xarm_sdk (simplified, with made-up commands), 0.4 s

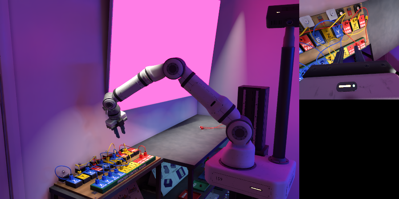R 163 -615 203, -43 -8 -90, -89 20 40, 31. Base. Camera 1260 349 654, -81 -56 -18, -57 82 0
arm.set_servo_cartesian([162.9, -615.3, 203.0, 155.9, -9.1, -98.4])
arm.set_gripper_position(238)
base.move(0.0, 0.0, 0.0)

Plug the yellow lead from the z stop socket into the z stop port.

arm.set_servo_cartesian([130.4, -604.7, 214.7, 157.3, -1.8, -82.5])
base.move(-0.1, 0.1, 0.0)
